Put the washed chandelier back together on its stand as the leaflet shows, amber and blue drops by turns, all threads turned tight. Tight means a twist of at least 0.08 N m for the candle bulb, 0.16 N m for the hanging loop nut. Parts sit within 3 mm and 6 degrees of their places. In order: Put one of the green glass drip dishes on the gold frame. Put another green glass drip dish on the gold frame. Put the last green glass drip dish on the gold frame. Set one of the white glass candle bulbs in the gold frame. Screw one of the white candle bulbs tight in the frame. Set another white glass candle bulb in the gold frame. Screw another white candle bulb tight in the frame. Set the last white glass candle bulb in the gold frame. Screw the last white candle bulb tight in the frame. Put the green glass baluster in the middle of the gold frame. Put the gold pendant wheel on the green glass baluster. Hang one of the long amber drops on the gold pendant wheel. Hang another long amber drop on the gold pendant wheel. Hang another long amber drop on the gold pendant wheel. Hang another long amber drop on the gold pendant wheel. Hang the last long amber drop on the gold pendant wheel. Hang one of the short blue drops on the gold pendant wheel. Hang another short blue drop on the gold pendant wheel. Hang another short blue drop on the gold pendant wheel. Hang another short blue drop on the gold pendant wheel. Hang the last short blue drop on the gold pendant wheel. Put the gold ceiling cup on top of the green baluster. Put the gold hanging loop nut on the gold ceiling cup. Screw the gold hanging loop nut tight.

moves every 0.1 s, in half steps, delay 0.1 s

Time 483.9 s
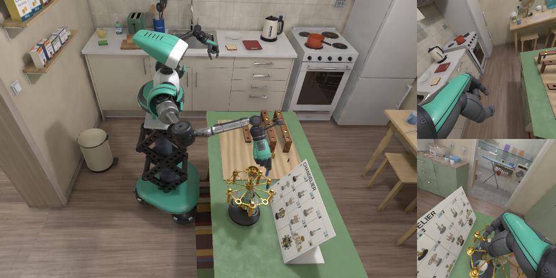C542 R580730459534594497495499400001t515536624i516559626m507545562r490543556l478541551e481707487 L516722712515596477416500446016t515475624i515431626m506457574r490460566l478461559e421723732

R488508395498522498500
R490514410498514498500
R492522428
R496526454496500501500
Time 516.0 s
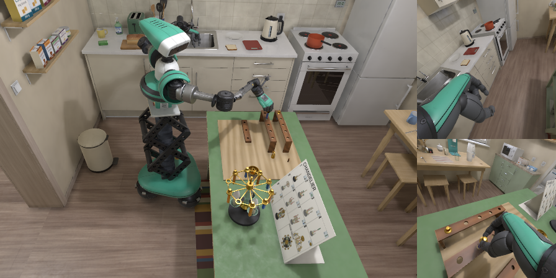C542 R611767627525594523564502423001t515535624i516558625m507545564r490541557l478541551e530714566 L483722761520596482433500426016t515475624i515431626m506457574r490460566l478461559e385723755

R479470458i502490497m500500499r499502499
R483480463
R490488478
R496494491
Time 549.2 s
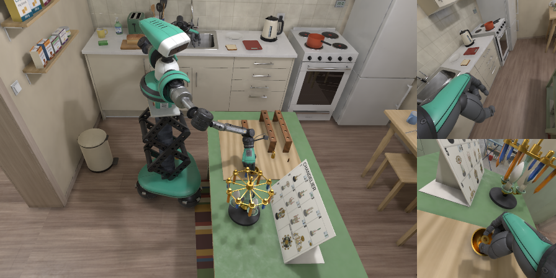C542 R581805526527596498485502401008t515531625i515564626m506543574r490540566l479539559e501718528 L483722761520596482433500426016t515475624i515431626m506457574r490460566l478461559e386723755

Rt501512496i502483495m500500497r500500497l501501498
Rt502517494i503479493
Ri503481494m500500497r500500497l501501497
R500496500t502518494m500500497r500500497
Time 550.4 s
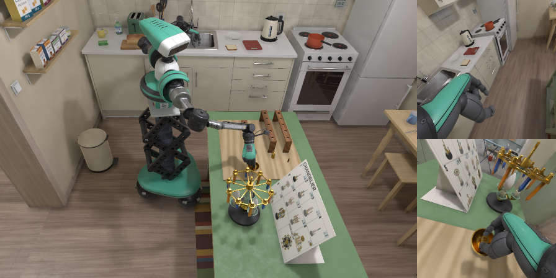C542 R580794525527596498485502401006t515532624i516561626m507544565r490541557l478541552e496717525 L483722761520596482433500426016t515475624i515431626m506457574r490460566l478461559e386723755

hold
hold
R499484496
R498468489
R495446482
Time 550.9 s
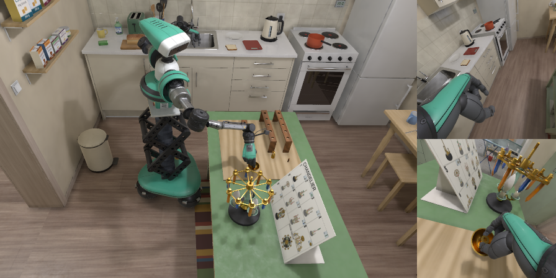C542 R580793524527596498485502401006t515532624i516561626m507545564r490542556l478542551e494717524 L483722761520596482433500426016t515475624i515431626m506457574r490460566l478461559e386723755

R492432474499500503500
R492414462
R492406452
R489400445
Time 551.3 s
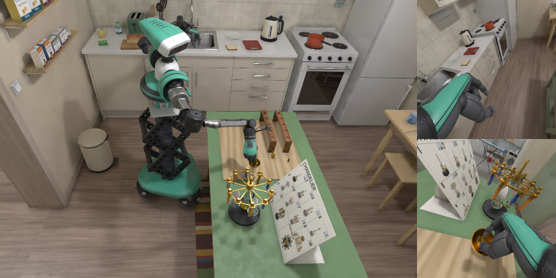C542 R578778518526597498485502401006t515532624i516561626m507545564r490542556l478542551e487716521 L483722761520596482433500426016t515475624i515431626m506457574r490460566l478461559e386723755

R488402438
R486404432498500501500
R487406430
R484410426e483506497
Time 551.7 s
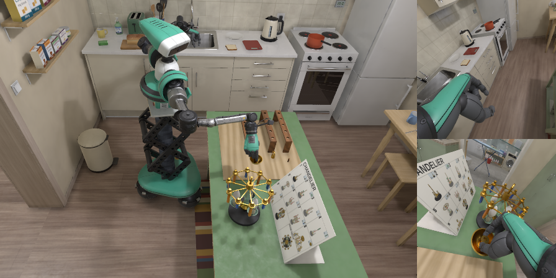C542 R576758505526597498485502401006t515532624i516561626m507545564r490542556l478542551e482716519 L483722761520596482433500426016t515475624i515431626m506457574r490460566l478461559e386723755

R484414422e489506498
R482418418e493502500
R480420417e498494501
R475426413e504494502
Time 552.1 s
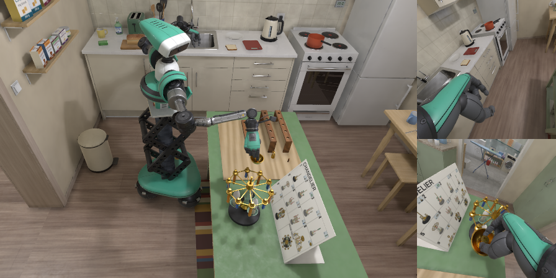C542 R572741489526597498485502401006t515532624i516561626m507545564r490542556l478542551e481716519 L483722761520596482433500426016t515475624i515431626m506457574r490460566l478461559e386723755

R472432408e508494502
R471444406496500501500
R472456408
R473478417
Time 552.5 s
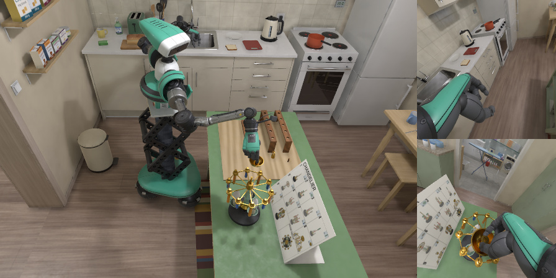C542 R567728470525597497486501401006t515532624i516561626m507545564r490542556l478542551e482715520 L483722761520596482433500426016t515475624i515431626m506457574r490460566l478461559e386723755

R476496432498502501500
R484514455
R492522477
R497518492497500499500
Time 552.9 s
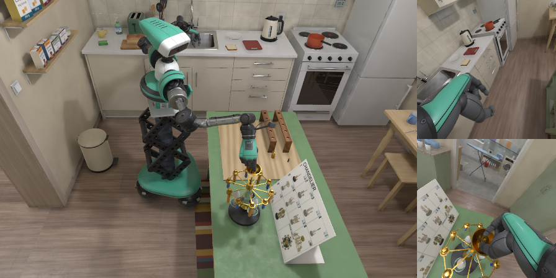C542 R563728458524597497485501401006t515532624i516561626m507545564r490542556l478542551e483714520 L483722761520596482433500426016t515475624i515431626m506457574r490460566l478461559e386723755

R499506498
Rt503517494m500501499r500501500
hold
hold
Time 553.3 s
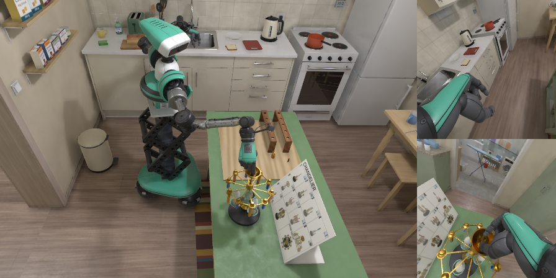C542 R562730457525597496485500401006t515532624i516561626m507545563r490542556l478542551e482715519 L483722761520596482433500426016t515475624i515431626m506457574r490460566l478461559e386723755

R500506500498500501500
R500514500497500502500
R500518500497500502500
R500518500
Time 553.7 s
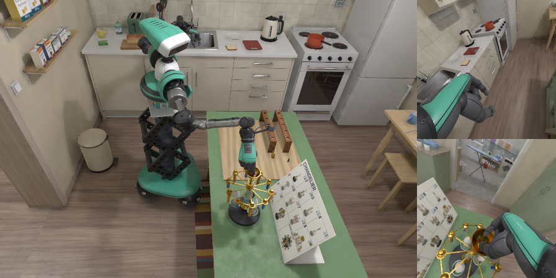C542 R562732457524597494485498401007t516532624i516561626m507546563r490543556l478542551e481715519 L483722761520596482433500426016t515475624i515431626m506457574r490460566l478461559e386723755

R500518500
R498516501
hold
R500502500
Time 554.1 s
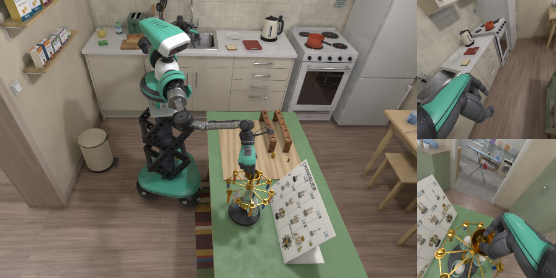C542 R562735457523597494485498401007t516532624i516561626m507546563r490543556l478542551e480716519 L483722761520596482433500426016t515475624i515431626m506457574r490460566l478461559e386723755

hold
hold
hold
R500510500
R501524502
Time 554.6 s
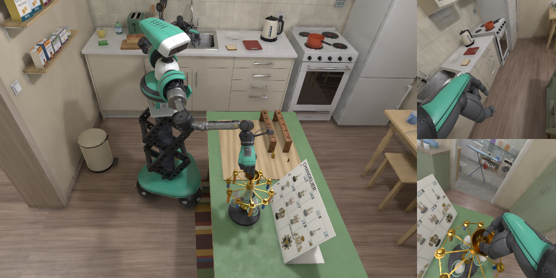C542 R562736457524597494485498401007t516532624i516561626m507546563r490543556l478542551e480716519 L483722761520596482433500426016t515475624i515431626m506457574r490460566l478461559e386723755

R498538501499500498500
R498540501
R498534501
R500522500
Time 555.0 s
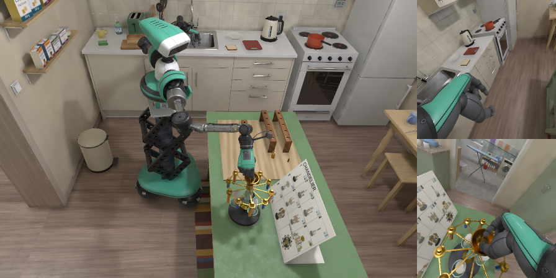C542 R562742457524597493485497401007t516532624i516561626m507546563r490543556l478542551e477717518 L483722761520596482433500426016t515475624i515431626m506457574r490460566l478461559e386723755

R500512500
hold
hold
Rt502513496i502486495
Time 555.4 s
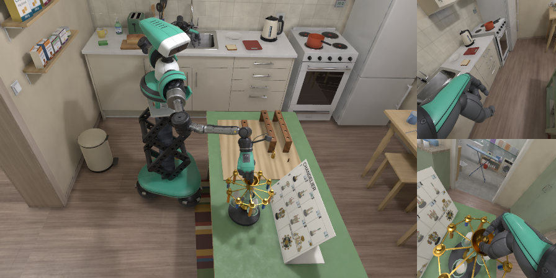C542 R563745457524597494485497401007t516532624i516561626m507546563r490543556l478542551e477717518 L483722761520596482433500426016t515475624i515431626m506457574r490460566l478461559e386723755

Rt500505499i500495499
Rt500499500i500501500
Rt500499500
Rt500498500i500502500
Rt500498500i500502500
Rt500495500i500506500m500500502r500499501l500499501
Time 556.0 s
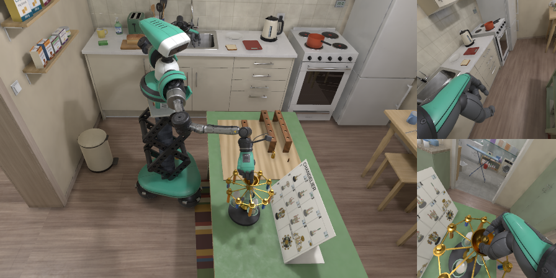C542 R563745457524597494485497401010t515529624i516564626m507546563r490543556l478542551e477717518 L483722761520596482433500426016t515475624i515431626m506457574r490460566l478461559e386723755

Rt500495500i500506499m500501504r500498504
Rt500497500m500499505r500499504l501498505
Rm499500506r500499507l501499504
R498498501m499499505
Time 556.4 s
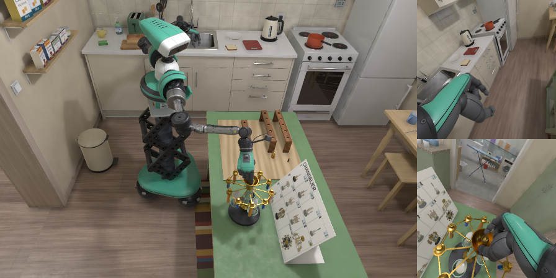C542 R563745457524597494485497401018t515525624i516569625m507546566r490541559l478540553e477717518 L483722761520596482433500426016t515475624i515431626m506457574r490460566l478461559e386723755

R498486501i500499500m500499505r500499505l501499503
R497470502m500500502r500500502e507502503
R495452503500498500500i499499500m500500502r500500502l500499503e508502502
R494442509499496498500m500500502
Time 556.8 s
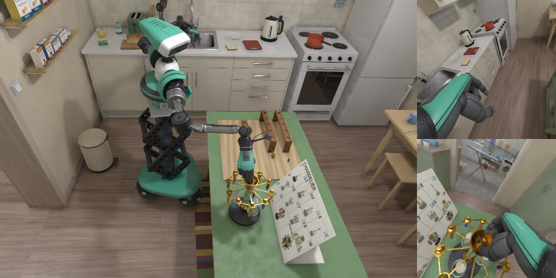C542 R562743457524597494485497401017t515525624i516570625m506544572r490540565l479539557e477717518 L483722761520596482433500426016t515475624i515431626m506457574r490460566l478461559e386723755

R499448524501492497500
R506464542501490497500
R518488563499486496500
R528510578500482493500m500500501
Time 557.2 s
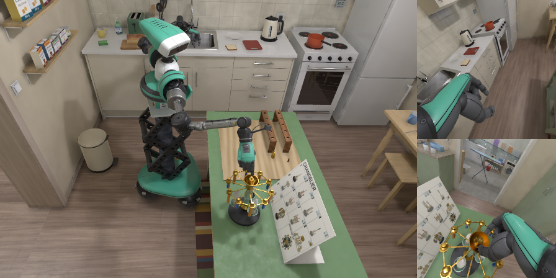C542 R562732464527596495491497400017t515525624i515570625m506544574r490540566l479538559e475718518 L483722761520596482433500426016t515475624i515431626m506457574r490460566l478461559e386723755

R535532588502478492500
R537546591503474491500
R537556591503472491500e473520499
R538560590502472489500e476520499
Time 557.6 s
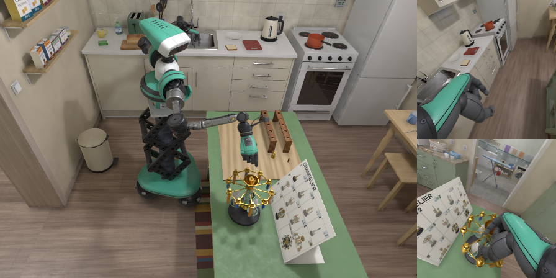C542 R570739481533594500506497400017t515525624i515570625m506544574r490540566l479538559e470721517 L483722761520596482433500426016t515475624i515431626m506457574r490460566l478461559e386723755

R539564587504472488500e483514499
R538570583505472489500e488514501
R537572581506472491500e493508500
R539570580505472489500e496506501
